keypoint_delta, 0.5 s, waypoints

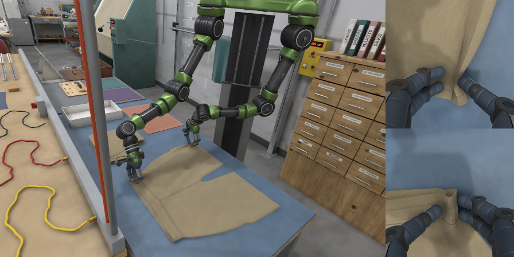R -205 719 804, 2 100 -2, -63 3 78, 20, tips 0 -18 145, 12 18 147, -12 19 146. L 55 719 1146, 3 100 -4, -72 5 69, 16, tips 0 19 145, 12 -14 147, -12 -14 147. Base. Camera 737, 4 47 88, 100 -8 0

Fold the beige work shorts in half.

R503503496491501513509500490t500507501i500491500m500492500 L504505497514498487491500510t500497499i500510499m500510499 B500500500
